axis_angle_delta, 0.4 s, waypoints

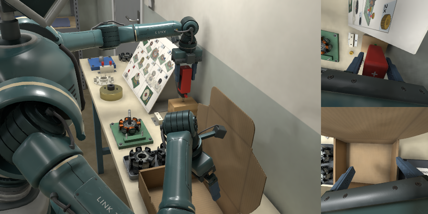R 417 -178 149, 36 10 -93, 26 -97 0, 110. L 603 357 180, 0 2 -100, 100 -1 0, 56. Base. Camera 95 -741 720, 30 82 -49, 94 -33 3

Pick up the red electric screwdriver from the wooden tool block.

right rotation: -0.10 -0.21 0.97 0.5
left position: 0.0 0.0 0.0; gripper: 3.3
base: 0.0 0.0 0.0
